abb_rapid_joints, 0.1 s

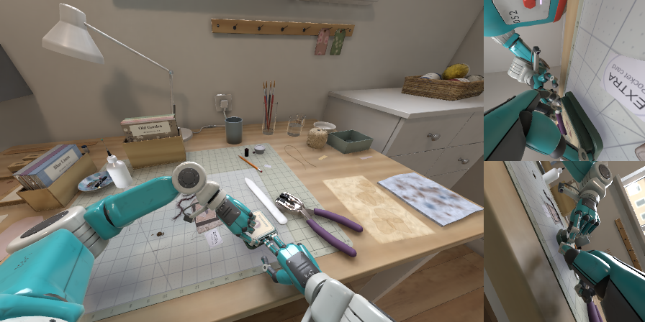R joints 57 29 -69 133 -159 63 -150, 314 60 1, 33 25 -91, 45 80 38, 14, tips 38 54 55, 17 79 78, 2 77 81, -5 21 46, -12 22 48. L joints 36 66 -21 118 111 -66 -97, 333 140 22, 51 -33 -80, 46 89 -7, 44, tips 8 8 79, 11 -62 79, 4 -30 41, -6 -28 37, -14 -27 34. Torso joints 173. Camera 150 47 330, 72 43 -55, 52 -86 0
T_ROB_R: MoveAbsJ [56.7,29.3,-68.8,132.7,-158.8,62.9,-150.3], vmax, fine, tool0;
T_ROB_R: g_MoveTo 14.5;
T_ROB_R: Set_thumb [37.5,53.7,55.1];
T_ROB_R: Set_index [17.1,79.0,77.7];
T_ROB_R: Set_middle [2.5,77.2,81.1];
T_ROB_R: Set_ring [-5.5,21.5,46.0];
T_ROB_R: Set_little [-12.0,21.6,47.9];
T_ROB_L: MoveAbsJ [35.5,65.6,-21.5,117.6,111.2,-66.3,-97.5], vmax, fine, tool0;
T_ROB_L: g_MoveTo 43.7;
T_ROB_L: Set_thumb [7.8,7.7,79.3];
T_ROB_L: Set_index [10.5,-61.8,78.6];
T_ROB_L: Set_middle [4.2,-29.8,41.2];
T_ROB_L: Set_ring [-6.3,-28.0,37.0];
T_ROB_L: Set_little [-14.1,-26.9,34.0];
Set_torso [172.5];

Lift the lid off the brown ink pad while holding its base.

T_ROB_R: MoveAbsJ [57.0,29.1,-68.9,132.4,-158.4,63.3,-150.5], vmax, fine, tool0;
T_ROB_R: g_MoveTo 15.7;
T_ROB_R: Set_thumb [36.6,53.6,56.1];
T_ROB_R: Set_index [16.5,84.5,74.2];
T_ROB_R: Set_middle [2.5,74.2,82.6];
T_ROB_R: Set_ring [-5.7,20.7,48.8];
T_ROB_R: Set_little [-11.2,22.3,45.1];
T_ROB_L: MoveAbsJ [37.1,65.4,-21.3,117.8,111.8,-67.3,-95.8], vmax, fine, tool0;
T_ROB_L: g_MoveTo 28.8;
T_ROB_L: Set_thumb [11.1,-25.6,77.5];
T_ROB_L: Set_index [11.9,-35.8,73.3];
T_ROB_L: Set_middle [4.2,-29.9,41.1];
T_ROB_L: Set_ring [-6.4,-28.1,36.7];
T_ROB_L: Set_little [-14.1,-27.9,34.0];
